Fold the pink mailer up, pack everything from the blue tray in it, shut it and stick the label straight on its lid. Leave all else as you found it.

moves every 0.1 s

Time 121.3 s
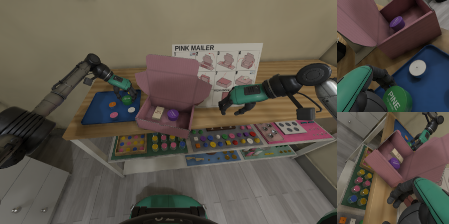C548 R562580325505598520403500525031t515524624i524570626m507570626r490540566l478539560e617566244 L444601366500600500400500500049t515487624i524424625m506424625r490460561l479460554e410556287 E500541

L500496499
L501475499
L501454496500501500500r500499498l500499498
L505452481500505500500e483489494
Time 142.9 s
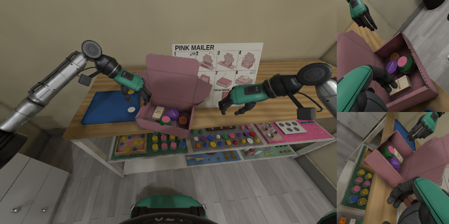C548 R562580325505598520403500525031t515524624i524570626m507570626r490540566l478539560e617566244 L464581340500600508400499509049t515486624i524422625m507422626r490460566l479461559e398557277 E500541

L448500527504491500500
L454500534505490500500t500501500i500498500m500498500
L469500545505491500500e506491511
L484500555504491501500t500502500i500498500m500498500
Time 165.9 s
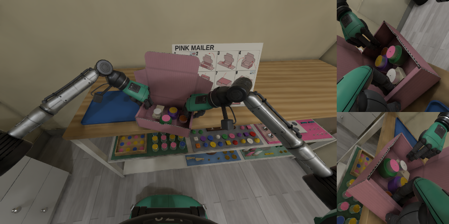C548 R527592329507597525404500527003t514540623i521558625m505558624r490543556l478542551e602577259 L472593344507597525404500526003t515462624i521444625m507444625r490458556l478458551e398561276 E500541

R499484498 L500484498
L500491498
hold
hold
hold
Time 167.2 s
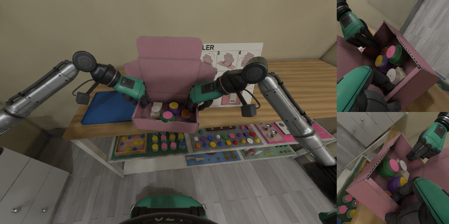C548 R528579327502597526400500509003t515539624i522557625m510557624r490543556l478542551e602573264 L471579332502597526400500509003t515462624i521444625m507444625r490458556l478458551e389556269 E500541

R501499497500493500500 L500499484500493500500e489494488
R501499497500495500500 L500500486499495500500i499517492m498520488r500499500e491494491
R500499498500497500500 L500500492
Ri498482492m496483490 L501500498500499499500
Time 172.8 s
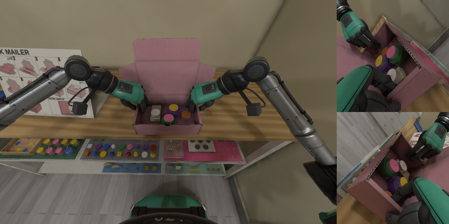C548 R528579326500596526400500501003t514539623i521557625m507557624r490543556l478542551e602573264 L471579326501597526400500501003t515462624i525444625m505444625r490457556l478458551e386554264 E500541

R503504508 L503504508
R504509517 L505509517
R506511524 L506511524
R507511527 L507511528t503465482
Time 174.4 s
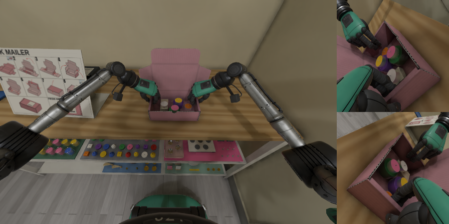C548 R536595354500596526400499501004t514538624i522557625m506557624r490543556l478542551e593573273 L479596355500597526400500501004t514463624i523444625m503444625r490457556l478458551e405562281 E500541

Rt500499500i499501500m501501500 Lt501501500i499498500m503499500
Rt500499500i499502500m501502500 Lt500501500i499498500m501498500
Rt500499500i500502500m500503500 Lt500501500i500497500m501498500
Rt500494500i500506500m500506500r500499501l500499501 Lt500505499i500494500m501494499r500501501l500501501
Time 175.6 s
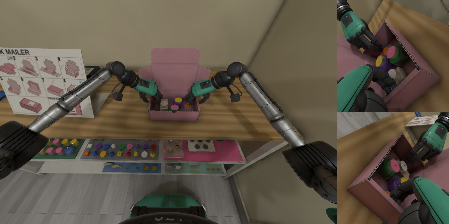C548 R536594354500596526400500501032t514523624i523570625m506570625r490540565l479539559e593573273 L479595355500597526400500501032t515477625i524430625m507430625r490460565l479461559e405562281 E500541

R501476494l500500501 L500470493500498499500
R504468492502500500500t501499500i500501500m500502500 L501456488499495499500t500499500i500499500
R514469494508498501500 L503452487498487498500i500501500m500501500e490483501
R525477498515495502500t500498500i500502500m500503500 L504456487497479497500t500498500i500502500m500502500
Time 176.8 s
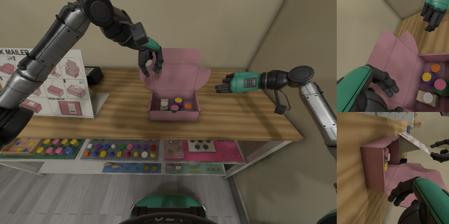C548 R565574356482561577402495481042t515518624i523575625m506575626r490540566l479539560e609574251 L486548345496599513435507424025t515473624i524432626m506432626r490460566l479461560e406544289 E500541

L513468506497474496500
L513469506497474496500
L515470511497475497500
L517472519497475497500
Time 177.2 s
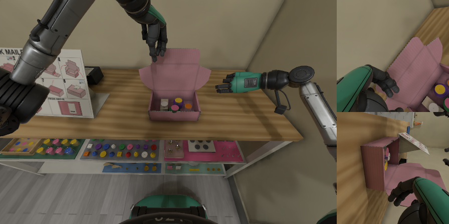C548 R565574356482561577402496481042t515518624i523575625m506575626r490540566l479539560e609574251 L492534349497600506469505405026t515473625i524432626m506433626r490460566l478461560e419534297 E500541

L521477530497476497500
L522483536497478497500e541468508
L514490525499487498500e525477503
L504496509e506491500
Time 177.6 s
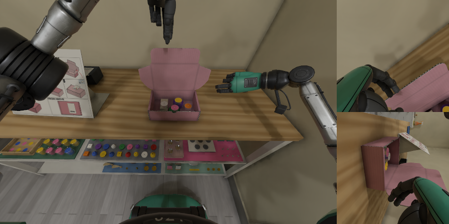C548 R565575356482562577402496481042t515518624i523575625m506575626r490540566l479539560e609574251 L499527361500600501499501400026t515473625i524432626m506433626r490460566l478461560e435522300 E500541

hold
L498500499501500500500
L500500500
hold
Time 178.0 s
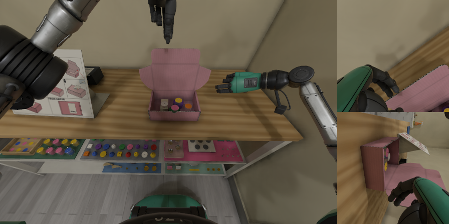C548 R565574356482561577402496481042t515518624i523575625m506575626r490540566l479539560e609574251 L500527361500600502500502400026t515473625i524432626m506433626r490460566l478461560e435522300 E500541

R501500500 L502500501
R500501500
L500500500
R500500500 L500500500
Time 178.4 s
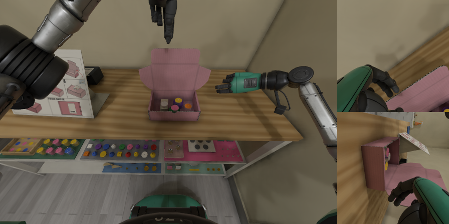C548 R565575356482561577402496481042t515518624i523575625m506575626r490540566l479539560e609574251 L500527362500600502500502400026t515473625i524432626m506433626r490460566l478461560e435522300 E500541

hold
hold
L500503512500501500500e500495499
L500507523e500493498
L500516520501501500500
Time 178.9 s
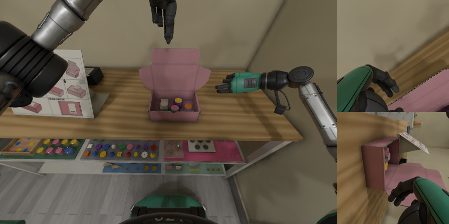C548 R565575357482561577402496481042t515518624i523575625m506575626r490540566l479539560e609574251 L500528367500600502499502400026t515473625i524432626m506433626r490460566l478461560e436520300 E500541

L500523511
L499522505
L499519501
L500517500
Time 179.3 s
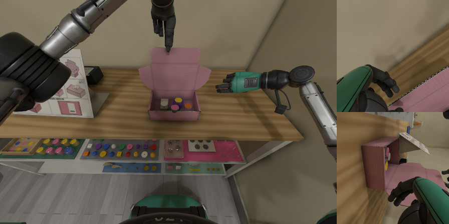C548 R565574356482561577402496481042t515518624i523575625m506575626r490540566l479539560e609574251 L500537369500600503498503400026t515473625i524432626m506433626r490460566l478461560e434524300 E500541

L500516500
L500509500
L500503500
L500500500
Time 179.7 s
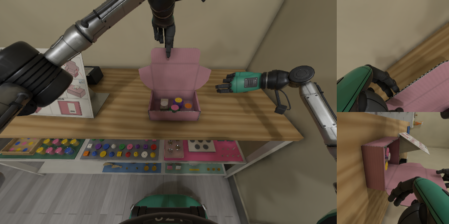C548 R565575356482561577402496481042t515518624i523575625m506575626r490540566l479539560e609574251 L500542370500600503498503400026t515473625i524432626m506433626r490460566l478461560e433527300 E500541

Lt500494500i500506500m500506500
hold
Lt500494500i500506500m500506500
Lt500495500i500506500m500506500
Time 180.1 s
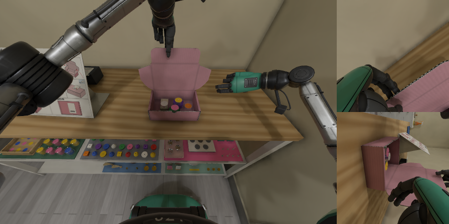C548 R565575356482561577402496481042t515518624i523575625m506575626r490540566l479539560e609574251 L500542370500600503498503400014t515468625i524439626m506439626r490460566l478461560e433527300 E500541

Lt500495500i500506500m500506500
Lt500495500i500506500m500506500
Lt500495500i500507500m500506500
Lt500495500i500506500m500506500
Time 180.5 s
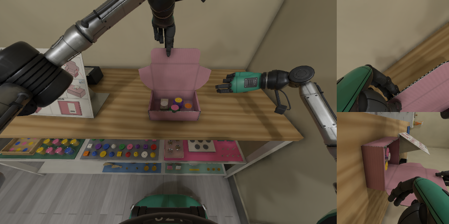C548 R565575356482561577402496481042t515518624i523575625m506575626r490540566l479539560e609574251 L500542370500600503498503400001t515462625i524446626m507446626r490460566l478461560e433527300 E500541

Lt500495499
Lt500493497i498504498m499503498r500500499
Lt502482493i497508496m499507495r500500497l501500498
Lt503473487i496513493m499512492
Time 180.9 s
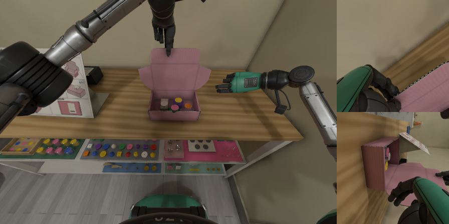C548 R565575356482561577402496481042t515518624i523575625m506575626r490540566l479539560e609574251 L500542370500600503498503400000t515461624i524448626m506448625r490460565l479461559e433527300 E500541

Lt504472487i497514494m499513493r500500497l501500497
Lm498513493r500500497
Lt503473487i496514494r500500497l501500497
L499498498r500500497
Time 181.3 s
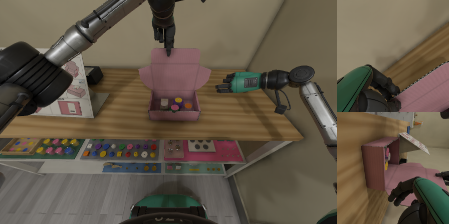C548 R565575356482561577402496481042t515518624i523575625m506575626r490540566l479539560e609574251 L500542370500600503498503400000t515460624i525448626m505448625r490460561l479461555e433527300 E500541

Lr500500497l500500498
L499498499l500500498
Lr500499497l500500498
hold
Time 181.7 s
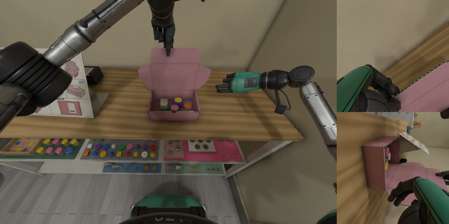C548 R565575356482561577402496481042t515518624i523575625m506575626r490540566l479539560e609574251 L500542369500600503498503400000t515460624i525448626m504448625r491460558l479461553e433527300 E500541

hold
L500499499506500499500r499499499l500499499
L500499498515500499500
L498500496523500500500
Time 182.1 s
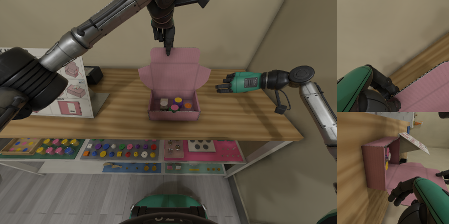C548 R565575356482562577402496481042t515518624i523575625m506575626r490540566l479539560e609574251 L500542369500598518498518402000t515460624i525448626m504448625r490459557l479460552e429529299 E500541

L498501493529500500500r500499499l500499499e472513492
L499503489533500499500e471515490
L500506485535500499500e475519490
L500509485536500499500t503474488i495516493m501514492r500499499l500499500e481523490
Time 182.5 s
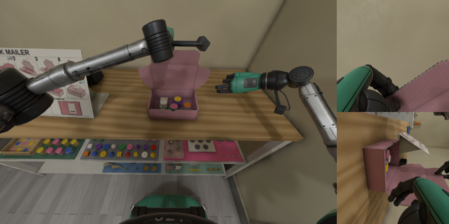C548 R565575356482562577402496481042t515518624i523575625m506575626r490540566l479539560e609574251 L499543366501578563498563423000t515460624i525447626m504447626r490458556l478459551e418536296 E500541

L500510488536500499500e487523491
L500513489537499499500e493525492
L499518489540499500500m503515490e500527494
L499520490542499500500e507526496
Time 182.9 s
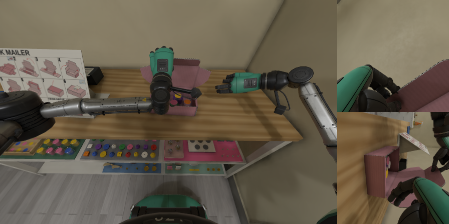C548 R565575357482561577402496481042t515518624i523575625m506575626r490540566l479539560e609574251 L499548362502532595500595468000t516461624i528449625m505448626r490457556l478458551e414547292 E500541

L500521493541499500500e515525499
L501520496534500500500t501472487i491516492m498512493e519521501
L501520499525500500500e519516502
L500517501514499501500
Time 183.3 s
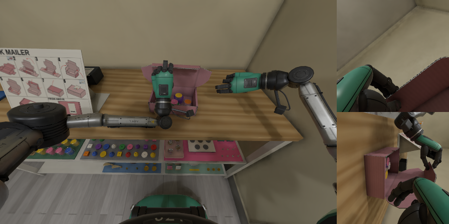C548 R565575357482561577402496481042t515518624i523575625m506575626r490540566l479539560e609574251 L500554360503488599501599512000t516459624i525448626m506447626r490457556l478458551e420556292 E500541

L499514503506499501500m499514492
L499512505
L499511506t502475489m500515491
L498508506m502516490
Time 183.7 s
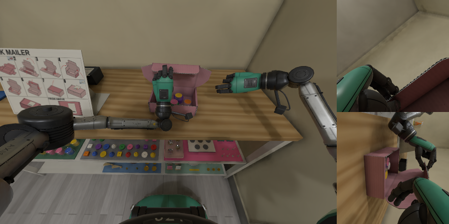C548 R565575357482561577402496481042t515518624i523575625m506575626r490540566l479539560e609574251 L500557361503485599501599515000t515459624i525448626m505447625r490457556l478458551e423558292 E500541

hold
Lt502474488m499513493
L499502503498498500500
L499495501493498500500
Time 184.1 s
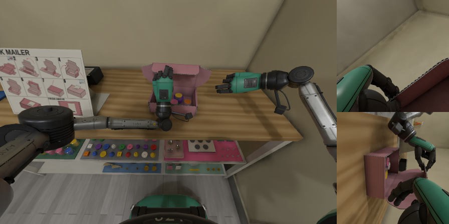C548 R565575357482561577402496481042t515518624i523575625m506575626r490540566l479539560e609574251 L500558361503487599501599513000t516460624i525448626m509448625r490457556l478458551e423558292 E500541

L499487498486499501500t501473487m496510494
L498479498476499501500e479483499
L498475500467499501500e479479499
L499474504459499501500t503474487m499514492e486490497
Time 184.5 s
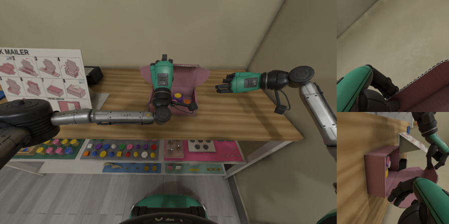C548 R565575356482561577402496481042t515518624i523575625m506575626r490540566l479539560e609574251 L499550360502527596500596473000t514460624i524448625m505447625r490457556l478458551e415552291 E500541

L500475508455499501500t503476489i495515493m500513493e499504498
L500483506466501501500t501489496i498507497m500506497e506508500
L501492502485502501500t500500501i501500500m499500500e505504500
Lt500501500i504499500m498498500
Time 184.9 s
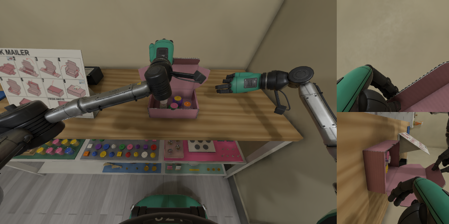C548 R565575357482561577402496481042t515518624i523575625m506575626r490540566l479539560e609574251 L500546362502562579498579438000t514462625i524447626m506447625r490457556l478458551e416554291 E500541

Lt500501500i501498500m499498500
Lt500501499i500498500m499497500
Lt500503499i500496500m500496500
Lt500508500i500491500m500492500r500502504l501502503
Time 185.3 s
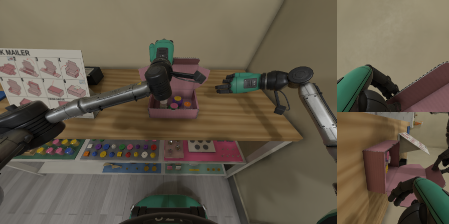C548 R565575357482561577402496481042t515518624i523575625m506575626r490540566l479539560e609574251 L500546362502561579499579439006t514464624i524444626m505443625r490457556l478458551e416554291 E500541

Lt500507500m501493500r500501503l500501503
Lr500502507l501502505
Lt501501500r500501504l500501503
Ll500500502
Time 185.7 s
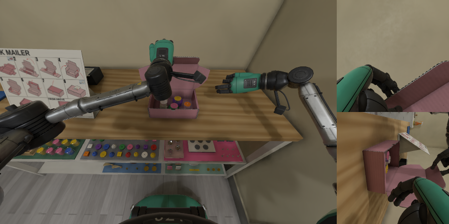C548 R565575357482561577402496481042t515518624i523575625m506575626r490540566l479539560e609574251 L500546362502561579499579439018t515470624i524436626m506437625r490460562l478460556e416554291 E500541

Lr500500502l500500502
L498492489500501501500r500500502
L496481474499503503500r500500502
L490483473497509509500r500500502l500500502
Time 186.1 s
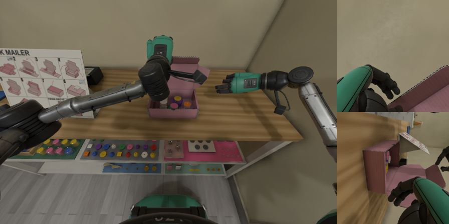C548 R565575357482562577402496481042t515518624i523575625m506575626r490540566l479539560e609574251 L498541355503562578493578438018t515470624i524436626m506437625r490460564l478460558e414553290 E500541

L482494484495516516500r500500502
L477504494493520520500
L476508499493521521500l501501501e457474474
L477509501493521521500
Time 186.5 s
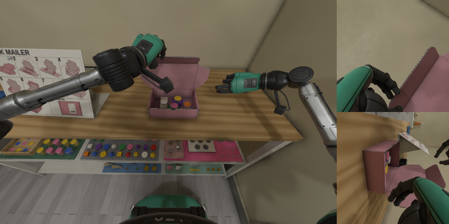C548 R565575356482562577402496481042t515518624i523575625m506575626r490540566l479539560e609574251 L489543352504571571454564439018t515470624i524436626m506437625r490460566l479461560e397544282 E500541

L478510502493522521500
L478510502493522521500
L478510501493521520500t500501500m500499500
L478510503495522519500t500503500i500498500m500498500
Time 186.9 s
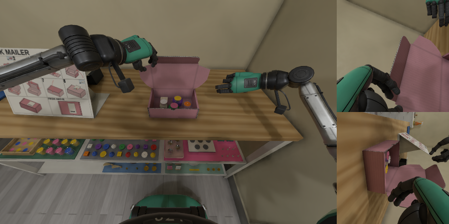C548 R565575357482561577402496481042t515518624i523575625m506575626r490540566l479539560e609574251 L480548352502578562420539454019t515470624i524436626m506436625r490460566l479461560e386534272 E500541

L479511504499524518500t500501500i500499500m500499500
L481512506504525515500t500506500i500494500m500494500
Rt500499500i500501500m500501500 L483513507508526512500t500501500i500499500m500499500
R495497504502496501500t500495500i500505500m500505500 L485514508512526508500t500506500i500494500m500494500
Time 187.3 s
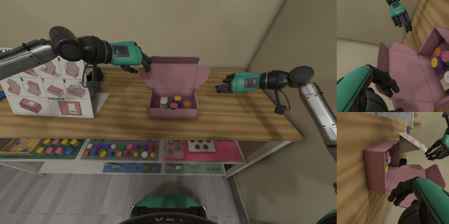C548 R565575357482561577402495480043t515518624i523576625m506576626r490540566l479539560e609574251 L472554355510574567403522491026t515474624i524433626m506432625r490460566l479461560e382532267 E500541

R487493511505491502500t500499500i500501500m500501500 L488513510515525505500t500505500i500495500m500495500
R483491515507488503500t500495500i500505500m500505500 L489513511517524503500e500525496
R481490516507487503500t500498500i500502500 L490514512517524501500t500504500i500496500m500496500e504530500
R481490516507487503500t500494500i500506500m500506500 L491515513517525501500t500504500i499497500m500497500e508527505
